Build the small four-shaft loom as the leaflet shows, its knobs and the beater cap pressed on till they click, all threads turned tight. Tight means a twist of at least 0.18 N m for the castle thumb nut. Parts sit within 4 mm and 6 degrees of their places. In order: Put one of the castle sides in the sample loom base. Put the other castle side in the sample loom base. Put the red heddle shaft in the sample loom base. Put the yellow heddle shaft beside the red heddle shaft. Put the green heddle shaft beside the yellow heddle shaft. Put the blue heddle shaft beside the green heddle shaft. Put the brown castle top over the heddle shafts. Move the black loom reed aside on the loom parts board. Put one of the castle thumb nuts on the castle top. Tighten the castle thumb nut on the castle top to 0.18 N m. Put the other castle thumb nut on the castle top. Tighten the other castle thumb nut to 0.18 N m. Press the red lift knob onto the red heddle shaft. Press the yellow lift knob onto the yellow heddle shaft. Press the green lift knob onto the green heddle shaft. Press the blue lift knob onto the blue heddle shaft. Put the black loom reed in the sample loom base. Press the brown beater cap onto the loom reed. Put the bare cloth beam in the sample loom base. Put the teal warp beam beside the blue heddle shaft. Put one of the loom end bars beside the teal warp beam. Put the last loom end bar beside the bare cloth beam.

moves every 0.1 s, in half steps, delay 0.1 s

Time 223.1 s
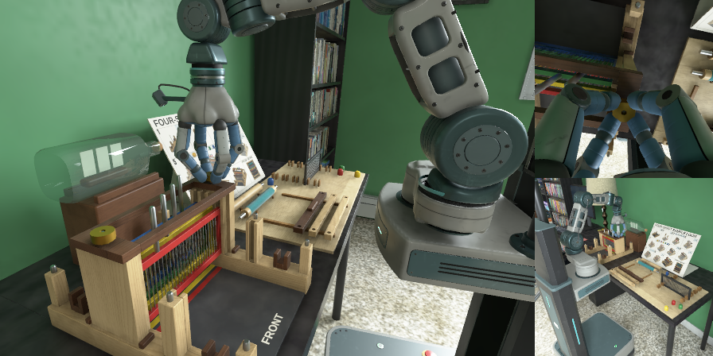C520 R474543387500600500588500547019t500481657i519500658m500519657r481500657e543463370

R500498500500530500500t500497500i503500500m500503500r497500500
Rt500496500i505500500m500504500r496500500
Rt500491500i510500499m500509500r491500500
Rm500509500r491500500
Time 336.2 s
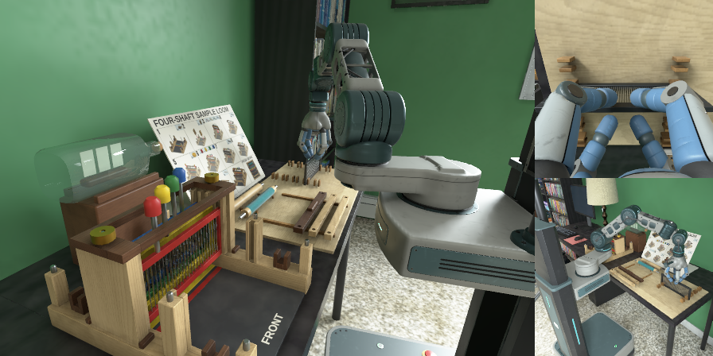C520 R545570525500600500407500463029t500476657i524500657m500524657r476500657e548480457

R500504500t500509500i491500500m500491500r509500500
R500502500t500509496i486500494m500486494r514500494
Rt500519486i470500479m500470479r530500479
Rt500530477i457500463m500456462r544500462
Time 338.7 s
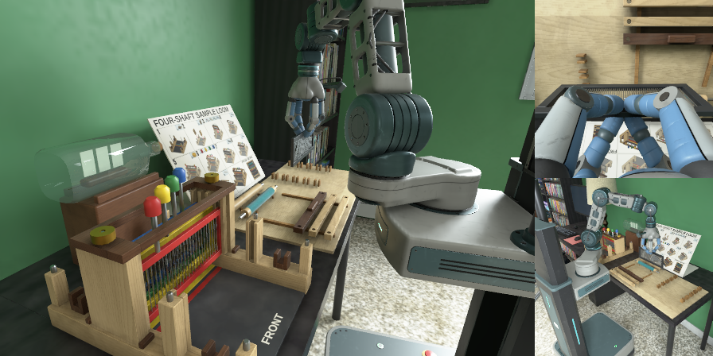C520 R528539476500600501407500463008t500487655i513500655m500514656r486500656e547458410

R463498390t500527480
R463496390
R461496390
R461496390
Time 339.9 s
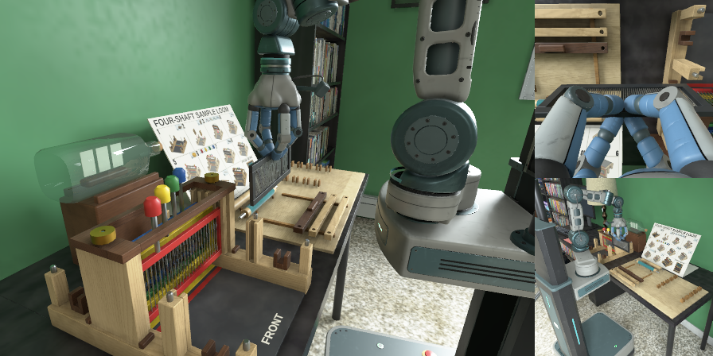C520 R503537405500600501407501463008t500487655i513500655m500514656r486500656e562452370

R461498390
R461496392e494506481
R463496392
R463496390
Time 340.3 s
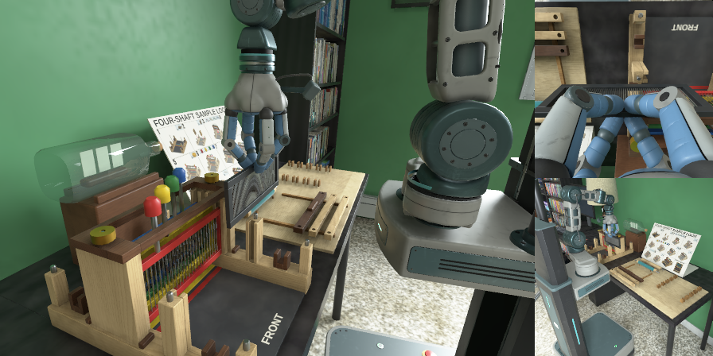C520 R495537381500600501407501463008t500487655i513500655m500514656r486500656e563453366

R461496390
R461498394
R464500398
R473508421
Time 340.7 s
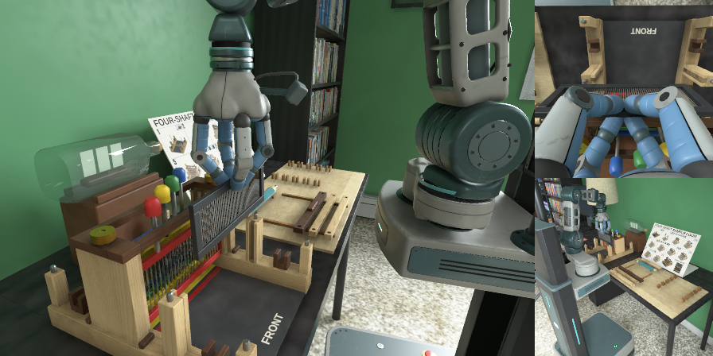C520 R487536358500600501407501463008t500487655i513500655m500514656r486500656e558455361

R485520457
R492520487
hold
hold
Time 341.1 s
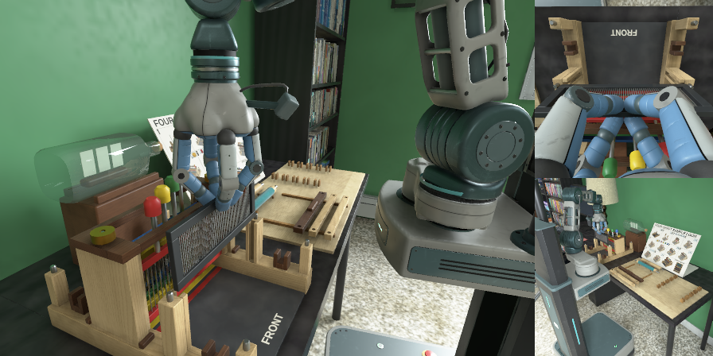C520 R484540349500600501407500463008t500487655i513500655m500514656r486500656e553457358

hold
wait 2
R500500502
Rt500526482i458499462m499457459r543499460
hold
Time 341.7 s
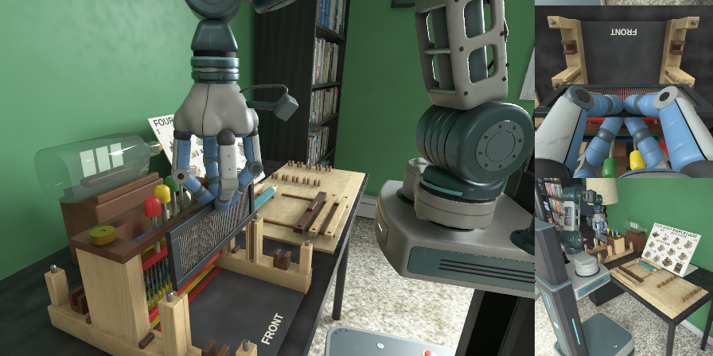C520 R484540350500600500407500463008t500487655i513500655m500514656r486500656e553457359

hold
R502502502
R504506504500502504500
R504508504501502506500
R502508502
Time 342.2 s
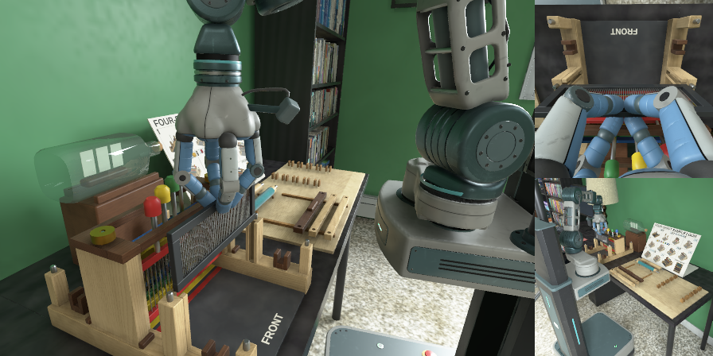C520 R484541350498600501407499464008t500487655i513500655m500514655r486500655e554456359

R500510500
R500512500
R502508500
Ri458499462m499457459r543499460
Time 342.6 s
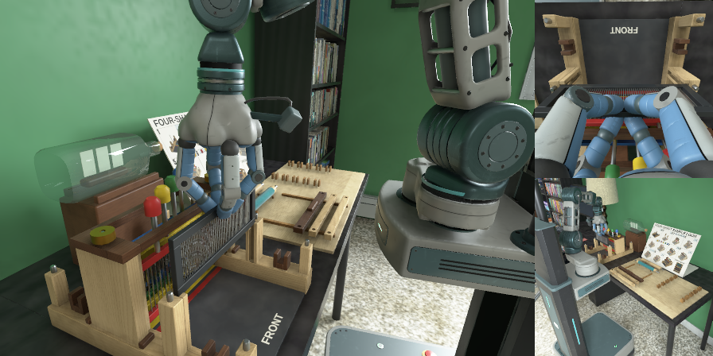C520 R484543350497600501407498464008t500487655i513500655m500514655r486500655e555456358

Ri458499462m499457459r543499460
Ri458499462m499457459r543499460
Ri458499462m499457459r543499460
R500504500i458499462m499457459r543499460
R500514500i458499462m499457459r543499460
R500526500503500506500i458499462m499457459r543499460
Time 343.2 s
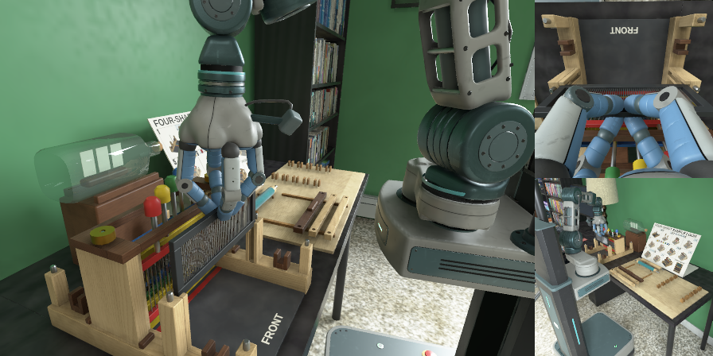C520 R484544350497600501407498464008t500487655i513500655m500514655r486500655e554456358

R502538500506500515500i458499462m499457459r543499460
R504544500509500521500t500526483i458499462m499457459r543499460
R504548500508500517500i458499462m499457459r543499460e518506482
R500548502505500511500i458498462m499457459r543499460
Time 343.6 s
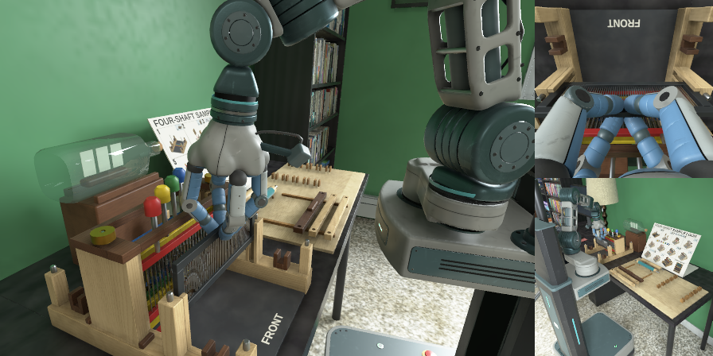C520 R485553350487599505408490463008t500487655i513500655m500514655r486500656e557456357

R498544502t500525483i459498462m499457459r543499459
R498538502i459498462m499456458r543498459
R498528500i459498462m499456458r543498459
R498518500i459498463m499456458r543498459
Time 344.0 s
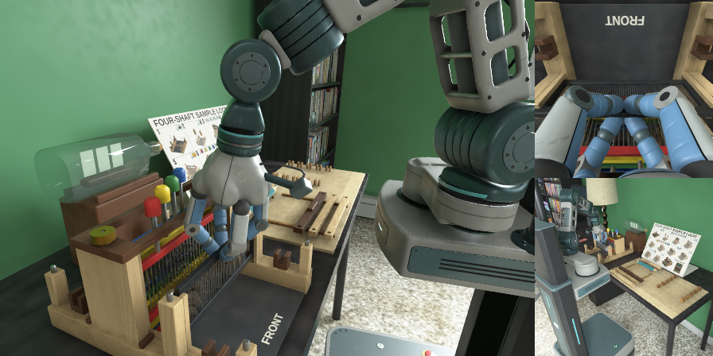C520 R485561350485599506408488463008t500487655i513500655m500514656r486500656e555458355

R498508500i459498463m499456458r543498459
Ri459498463m499456458r543498459
Ri459498463m499456458r543498459
Ri459498463m499456458r543498459
R500500500t500522486i463498470m499461466r539499466
Rt500509495i483499490m499481489r519499489
Rt500499500i501500500m500501500r499500500
Rt500497500i503500500m500503500r497500500
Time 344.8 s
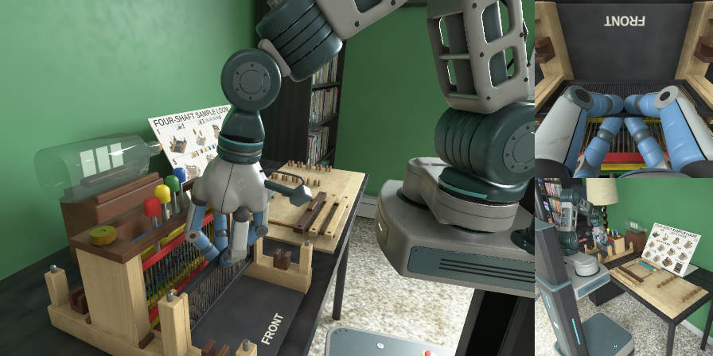C520 R485563350485599506408488463010t500486655i514500655m500515656r485500656e554459354

Rt500496500i504500500m500504500r496500500
Rt500492501i508500501m500507500r493500500
R500500500t500490502i510500501m500508500r492500500
Ri508500502m500507501r493500501
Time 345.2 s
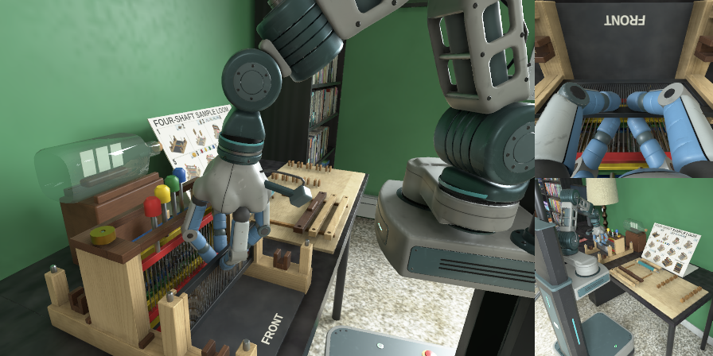C520 R485563350484599506408488463023t500479656i520500656m500521657r479500657e554459354

Rt500497501i504500501m500503501r497500501
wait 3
R500498500
R502486500
R504470500
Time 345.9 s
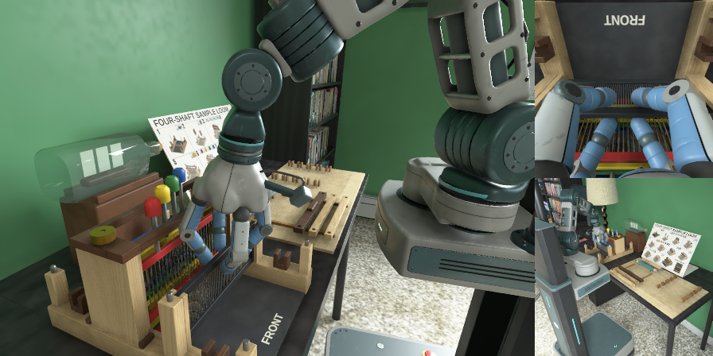C520 R485563350484599506408487463032t500474657i526500657m500526658r474500658e555459354

R513450505
R520436514
R528440531
R534458548500500496500
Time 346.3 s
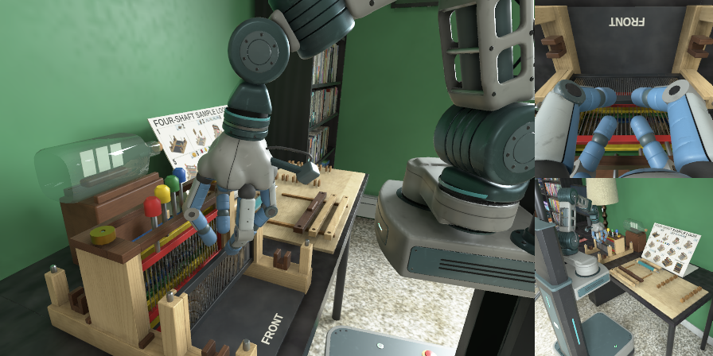C520 R487553351484598506408487463032t500474657i526500657m500526658r474500658e561456356

R538486568499500494500
R542508584499500494500
R545520595497500494500
R548526601497500494500t500499500m500501500r499500500
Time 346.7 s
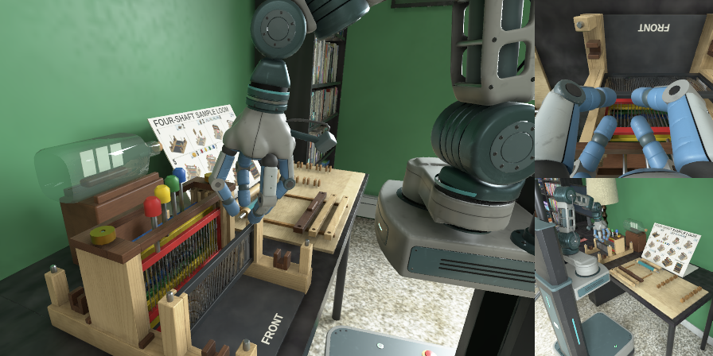C520 R495549365486599506408489463032t500474657i526500657m500526658r474500658e569453360

R548528601499500494500
R548528601499500494500
R548528601499500494500
R546528601499502494500
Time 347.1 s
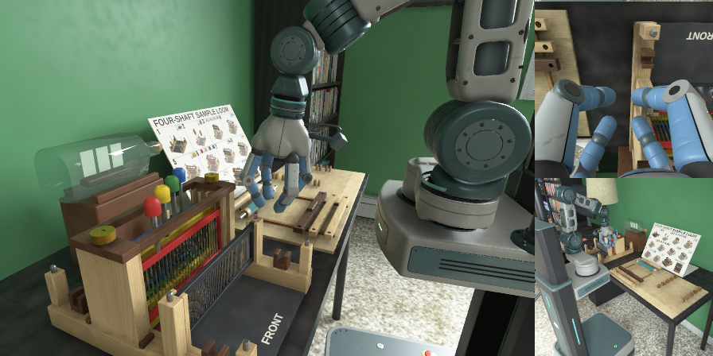C520 R506555386490599504408492462034t500474657i526500657m500527658r473500658e571452364

R548528601499500494500
R548528601499500494500
R548528601499500494500e467508544
R548530601499500494500
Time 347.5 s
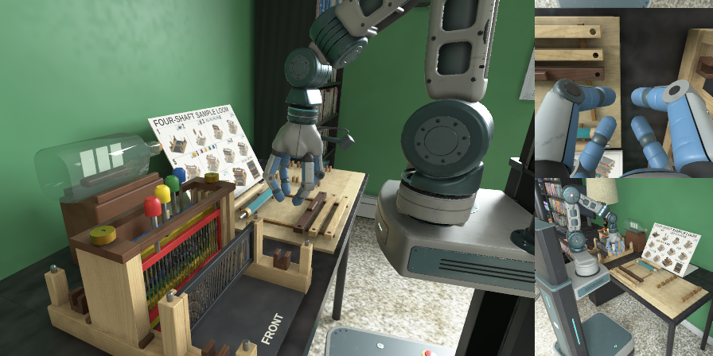C520 R516561407493600502407495463034t500473657i526500657m500527658r473500658e565452369

R550528601499500494500
R546528601499500494500i501500500
R546530597499500494500
R543530590
